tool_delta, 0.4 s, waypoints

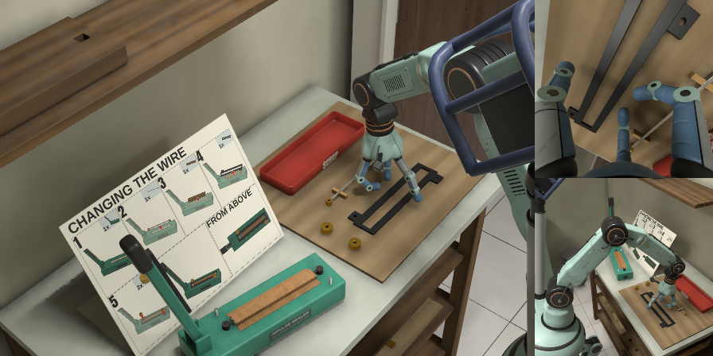R 217 1184 1277, 13 98 -13, -74 19 65, 69, tips 0 -81 147, 20 11 132, -20 11 133. Base. Camera 1214, -3 67 74, 100 4 0

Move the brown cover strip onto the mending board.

R500491449478500500502t500496498i500501501m500500500 B500500500
